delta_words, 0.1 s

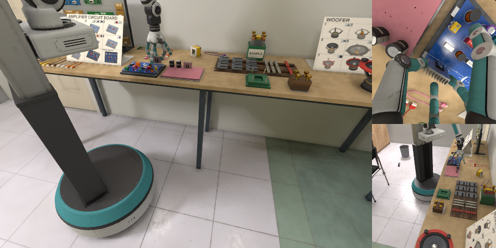R -177 391 1138, 0 100 0, -85 0 53, 46, tips 0 -32 146, 93 -30 143, 19 27 147, -16 23 145, -94 -30 143. Base. Camera 1239, 0 63 78, 100 1 0

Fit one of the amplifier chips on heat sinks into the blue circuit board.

R down 6 tipaway 0 close 15t500505499i500500500m497493498r500500500l500500500 B500500500
